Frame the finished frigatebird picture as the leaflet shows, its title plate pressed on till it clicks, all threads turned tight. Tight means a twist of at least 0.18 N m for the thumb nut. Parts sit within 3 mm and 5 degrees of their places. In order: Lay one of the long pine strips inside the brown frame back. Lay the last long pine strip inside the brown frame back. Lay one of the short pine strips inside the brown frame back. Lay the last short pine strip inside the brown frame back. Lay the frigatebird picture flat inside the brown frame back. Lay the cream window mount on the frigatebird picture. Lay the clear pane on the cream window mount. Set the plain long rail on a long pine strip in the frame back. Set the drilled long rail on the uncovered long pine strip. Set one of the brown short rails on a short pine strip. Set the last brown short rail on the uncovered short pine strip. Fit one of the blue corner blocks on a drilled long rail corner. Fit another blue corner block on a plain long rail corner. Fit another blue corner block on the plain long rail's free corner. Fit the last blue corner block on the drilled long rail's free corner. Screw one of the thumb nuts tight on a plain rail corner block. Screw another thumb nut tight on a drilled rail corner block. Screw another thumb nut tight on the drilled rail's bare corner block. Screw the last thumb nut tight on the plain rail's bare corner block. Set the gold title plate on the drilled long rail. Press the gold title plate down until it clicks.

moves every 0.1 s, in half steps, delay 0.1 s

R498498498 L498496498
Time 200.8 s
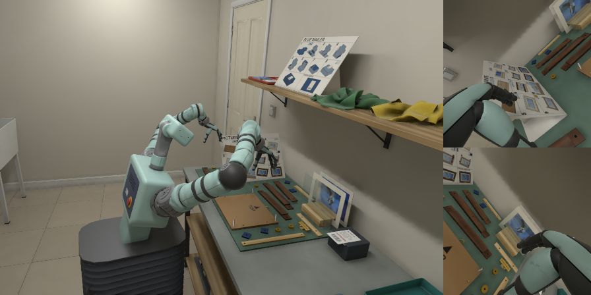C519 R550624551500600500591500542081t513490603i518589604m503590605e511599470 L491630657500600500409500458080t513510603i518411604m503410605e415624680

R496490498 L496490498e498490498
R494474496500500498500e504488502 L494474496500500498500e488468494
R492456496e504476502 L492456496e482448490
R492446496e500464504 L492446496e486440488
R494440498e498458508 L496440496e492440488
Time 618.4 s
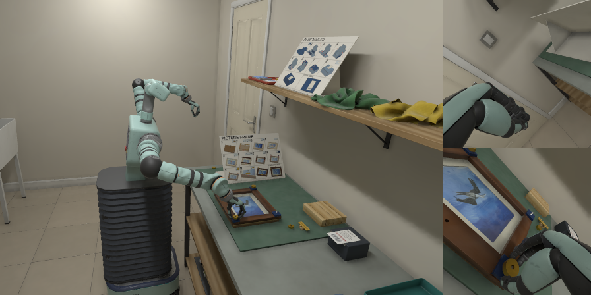C519 R523684546499600499592501540025t513520604i520559605m504558604e433625524 L455620768501600500404501473000t512464604i520459605m506457605e359569759

R498496504502392500500m501501500
R500496504502392500500
R498494504500394500500m501500500
R496492504500400500500
R496494502498406500500i500499500m500501501
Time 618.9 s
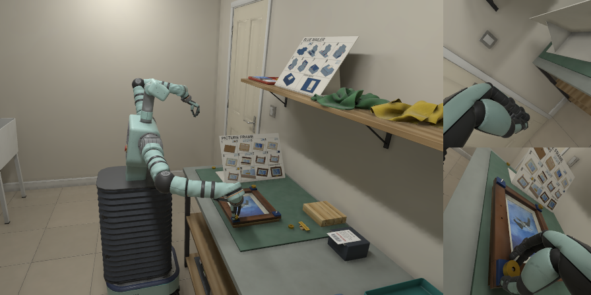C519 R523684547500600501516499599026t513520604i520559605m505558605e453638533 L455620767501600500404501473000t512464604i520459605m506457605e359569759

R498494500498428498500i500498500m500499501
R498494498498458500500t500504500m500499500
Rt500509498i499496499m500497499
R496496500496506500500t500510498m500497499
R496496502498532500500t500510498i499496499m500496499
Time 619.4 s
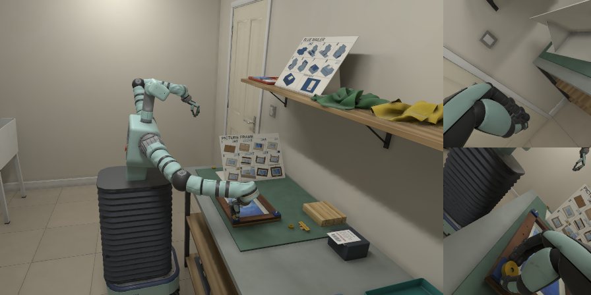C519 R523684546500600501472500596022t513522604i520556605m505557605e461638538 L455620767501600500404501473000t512464604i520459605m506457605e359569759

R496496502500556500500
R496496502500578500500
R496494502500596500500t502509498i500497499m500497499
R496496502500604500500
R498496500500606498500
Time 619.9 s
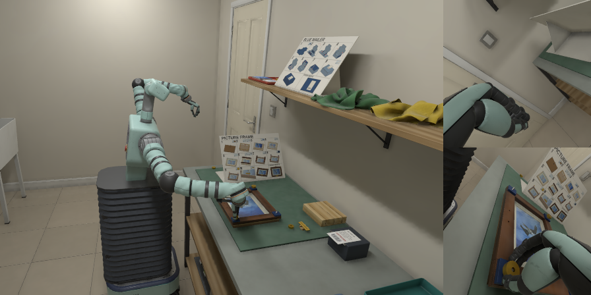C519 R523684546499600500537500593019t511523604i519554604m505556605e443634527 L455619767501600500404501473000t512464604i520459605m506457605e359569759

R498496500500608498500i500497500m500496499
R496494498498608498500e458416487
R496494500500600498500i499495499
R498496506502590498500m500494498
R498498508502586498500e514460508
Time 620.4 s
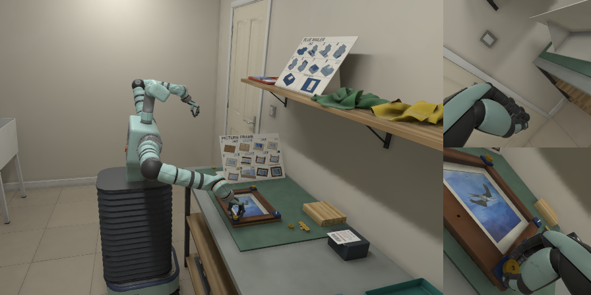C519 R522684546499600499597501522019t513525604i520555605m506557605e433615525 L455620768501600500404501473000t512464604i520459605m506457605e359571758

R498498506500592498500e528480510
R498496504500600498500t503507498
R498496504500606498500
R498494504498604498500
R496494502498598500500e603408602
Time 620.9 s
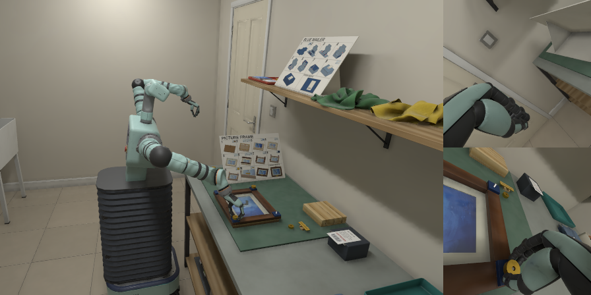C519 R523684546500600501577501436018t513525604i520555605m506557605e450599535 L455619767501600500404501473000t512464604i520459605m506457605e359570759

R496494504498586500500
R496496504498558500500
R496496502500530500500t501505499i499497499m499496499
R494494502500504500500t501501500i500499500m500499500
R496496504500482500500t500499500i500501500m500501500
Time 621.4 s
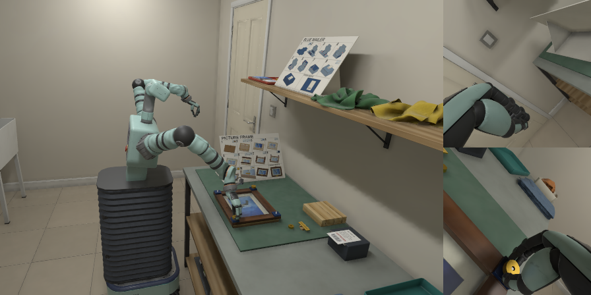C519 R523684546500600500532500405019t513524604i520555605m506557605e461591549 L455619767501600500404501473000t512464604i520459605m506457605e358570758

R496496502500456500500t500499500i500501500m500501500
R496496502500434500500t500498500i500502500m500502500
R496496500500414500500t500497500i500502500m500502500
R498498500500400500500t500496500i500504500m500504500e395606402
R498500502502396500500
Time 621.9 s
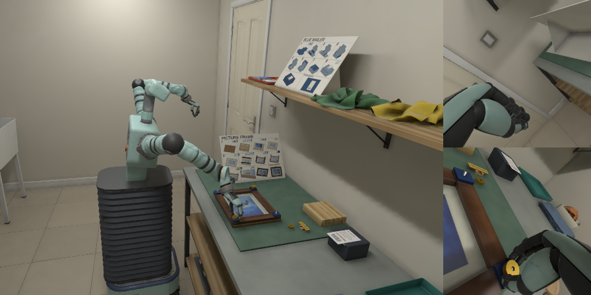C519 R523684547499600500579500438025t513522604i520558605m506560605e443606530 L455620768501600500404501473000t512464604i520459605m506457605e359570759

R496498498502396500500t500497500
R498498500500402498500t500497500i500502500
R500496498500410498500
R500494496500408498500e488562492
R498494498500402500500
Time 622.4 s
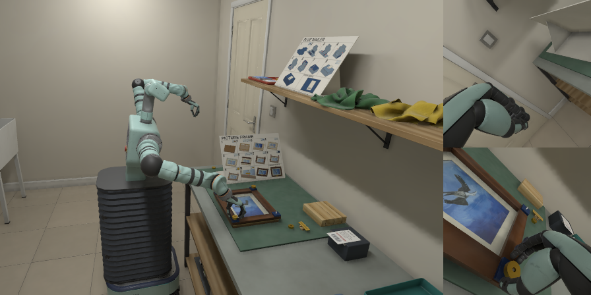C519 R523684546499600499597501525032t513518604i520562605m506563605e432622524 L455620768501600500404501473000t512464604i520459605m506457605e359570759

R498498504500394500500
R498498504502392498500
R498496504502392498500
R498494502500394500500
R498492500498400500500
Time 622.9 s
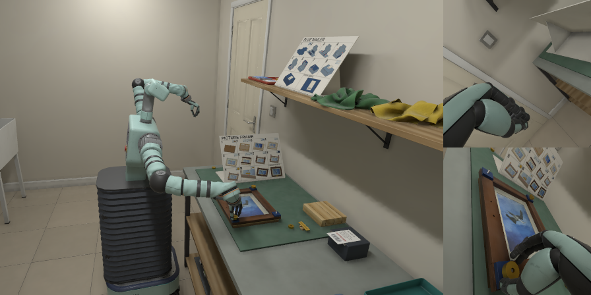C519 R523685547500600501532499595032t513517604i520562605m506563605e448637530 L455619767501600500404501473000t512464604i520459605m506457605e359569759

R498494500498408500500
R498494500496432500500
R496494498496462500500
R494496498498482502500
hold
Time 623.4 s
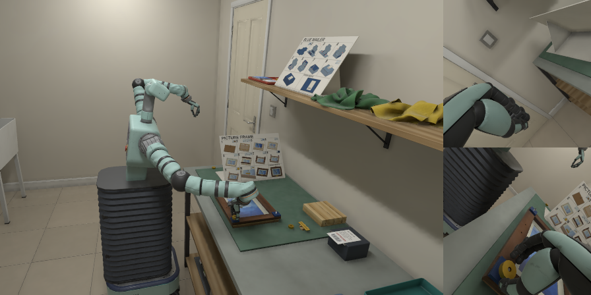C519 R523684547501600501470500595033t513517604i520562605m506563605e462639538 L455620767501600500404501473000t512464604i520459605m506457605e359569759

hold
R498496500
hold
R498496498
R498498496
hold
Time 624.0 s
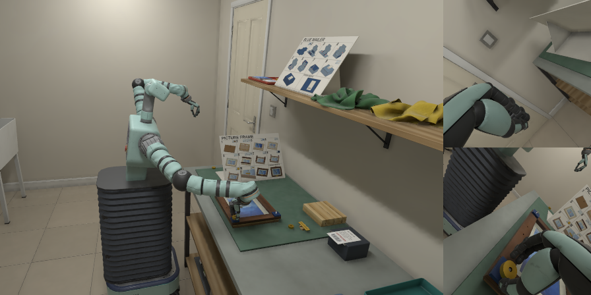C519 R523684546500600500469500595033t513517604i520562605m506563605e462638539 L455620767501600500404501473000t512464604i520459605m506457605e359569759

hold
Ri500499500m500498500
Rt500506501i500493500m500493500
Ri500494500m500494500
Rt500508499i500497499m500497499
Rt500502500i500498500m500497500
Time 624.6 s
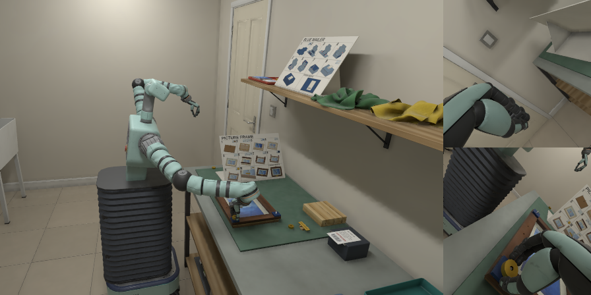C519 R523684546500600500469500595023t513521605i520557605m506557605e462639539 L455620767501600500404501473000t512464604i520459605m506457605e359569759

Rt500503499m500498500
Rt501511497i499494499m500494498
Rt502521493i498490497m499491496
Rt502524491i498488496m499490495
hold
Rm500491497
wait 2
R498496502500512498500
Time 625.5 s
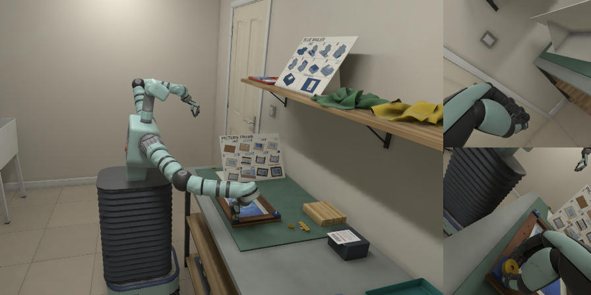C519 R523685546500600500469500595017t513525604i520555605m505554605e462639539 L455619767501600500404501473000t512464604i520459605m506457605e359569759

R498496502500526498500
R496496502500546500500
R496496502500562500500
R496494502500570500500
R498496502500572500500
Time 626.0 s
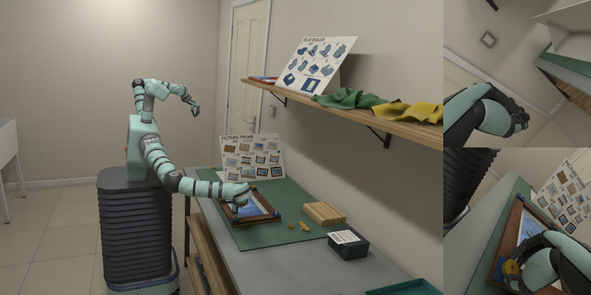C519 R523685546500600500515500599017t510525604i520554605m505554605e451637531 L455619767501600500404501473000t512464604i520459605m506457605e359569759

R498496502500572498500t506520493i499490497
R498494502500572498500t507518494i499491497m500493497
R498494502500572498500t507516495i499492498
R498496502502572500500t508519494i498491497m499492497
R498496502500572500500t508521492i498490497m499491496
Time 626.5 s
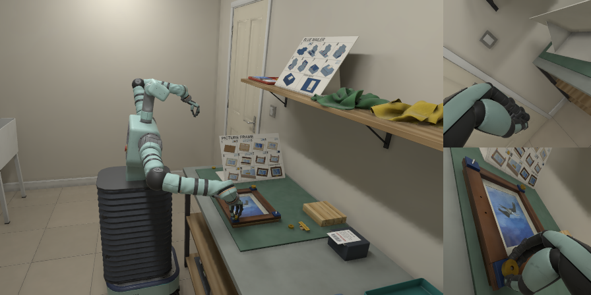C519 R523685546500600500574500567017t509525604i521554605m506554605e436629525 L455619767501600500404501473000t512464604i520459605m506457605e359569759

R498494502500570498500t509523492i497489497
R498494502500554498500
R498496504500534500500i497489496
R500496504500516500500
Rt511523491
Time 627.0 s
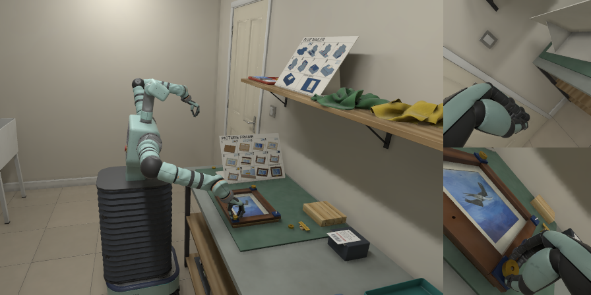C519 R523685546500600500595500532016t508525604i520553605m505553604e433618524 L455619767501600500404501473000t512464604i520459605m506457605e359569759

R498494500500502500500
Rt513523491
hold
R498496502500502500500
R498496502500512500500
R500494502500526500500
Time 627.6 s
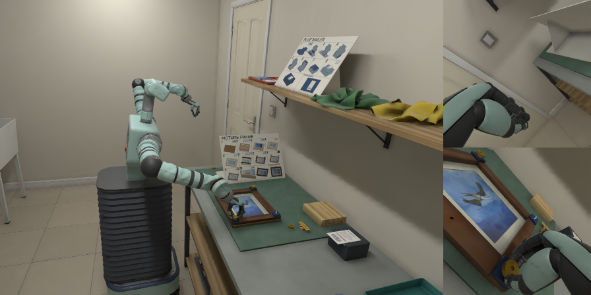C519 R523685546500600500595500530016t509525604i520554605m505554604e433617524 L455619767501600500404501473000t512464604i520459605m506457605e359569759

R498496502498548500500t513523491e506472506
R498496502498568500500
R500494502500576500500
R500494502500576498500
R500494500498558498500t514523491
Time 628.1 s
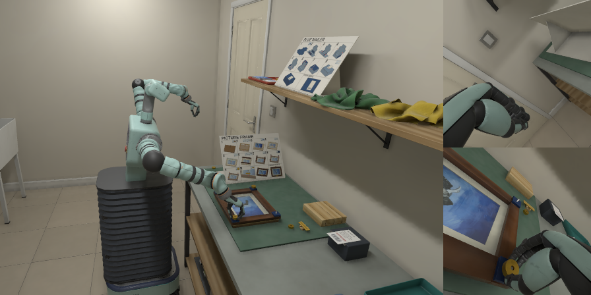C519 R522685546499600501597501478016t509525604i520554605m505554605e437611526 L455619767501600500404501473000t512464604i520459605m506457605e359570759

R500494500498538498500
R500494500498520500500
Rt516523490i498488496m499490496
R500494500500504500500
hold
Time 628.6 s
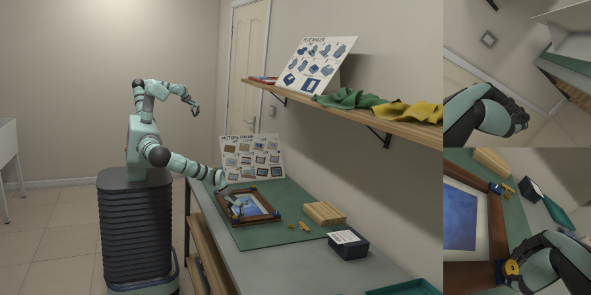C519 R522685546500600500590500456016t508525604i520554605m505554605e440608528 L455619767501600500404501473000t512464604i520459605m506457605e359570759

R500494500500504500500
R500494500498514500500
R500494500498528500500
R500494502500550500500
R500494502500570500500t516522491i497486495m500493497
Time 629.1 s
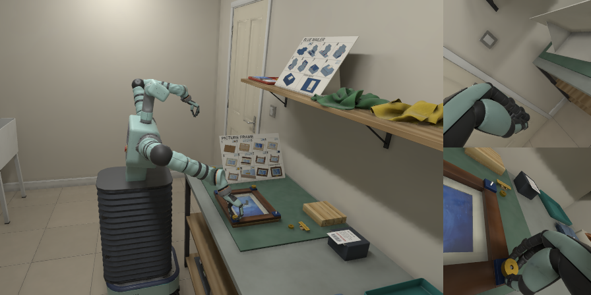C519 R522685546500600500583500444015t508526603i521555605m504552604e445604532 L455619767501600500404501473000t512464604i520459605m506457605e359570759

R502494500498578500500
R502494500498576500500e575452577
R502492500498558500500t510519493i498483494m500496499
R500492500498538500500t495509497i500495499
R498492496498520500500i500495499m500497499
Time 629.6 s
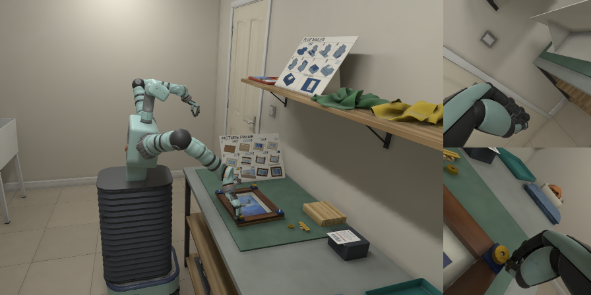C519 R523685547501600500536500407000t522540599i518547603m504544601e461593547 L456620768501600500404501473000t512464604i520459605m506457605e359570759

Rt493487505i501505502m501508504
Rt494486505
hold
R498496500t498493502
R498488502t499493501i500505501m500506501
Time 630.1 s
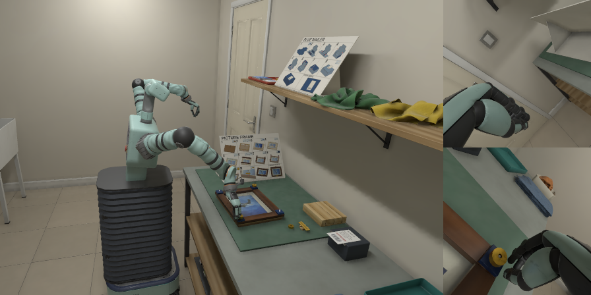C519 R523684546500600500531499405010t513528604i520552605m505551605e462593548 L455620767501600500404501473000t512464604i520459605m506457605e359570759

R498476500
R496470498m500504500
R496470500
R498480500
R498490500
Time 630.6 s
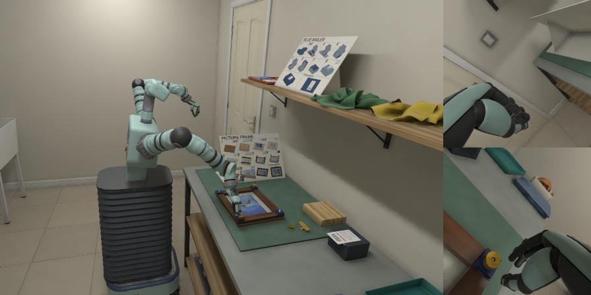C519 R522679546501600500531500405021t513523605i520556606m505556605e458592546 L455619767501600500404501473000t512464604i520459605m506457605e359570759

hold
hold
R482480506500494500500
R460466515500488500500t500495500i500505500m500505500
R436472527502480502500t500492500i500507500m500507500
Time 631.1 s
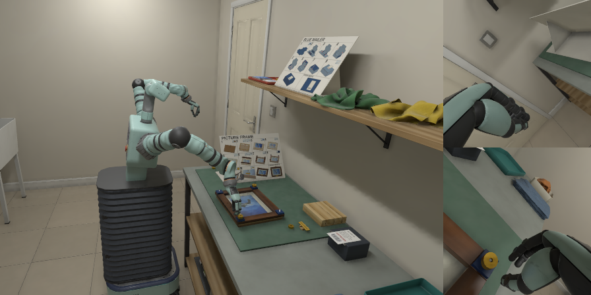C519 R520676547500600499534499406021t513522605i520556606m505557605e452594540 L456620768501600500404501473000t512464604i520459605m506457605e359570759

R417482537502474502500e417616413
R413486541500472500500
R417484537498474500500
R432486531500478500500
R450488523500484500500
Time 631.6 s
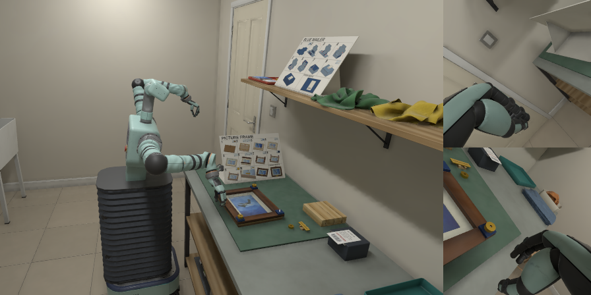C519 R500672557501600500555500416036t512515605i520563606m505563605e433619524 L455619767501600500404501473000t512464604i520459605m506457605e359570759

R472492512
R488496504500498502500
hold
hold
hold
